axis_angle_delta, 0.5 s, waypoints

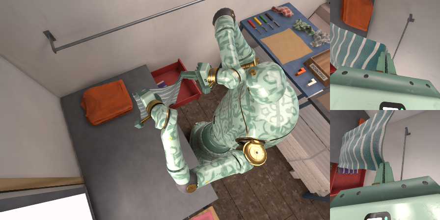R 401 -38 1359, 86 -20 -47, 46 -10 88, 3. L 581 91 1361, 65 -60 -48, 35 -32 88, 3. Base. Camera 424 394 1996, 5 -36 -93, -99 -17 1

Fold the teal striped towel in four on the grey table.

right position: 0.0 0.0 0.0; rotation: -0.81 0.35 0.47 0.1; gripper: 0.2
left position: 0.0 0.0 0.0; rotation: -0.65 0.45 0.62 0.1; gripper: 0.2
base: 0.0 0.0 0.0
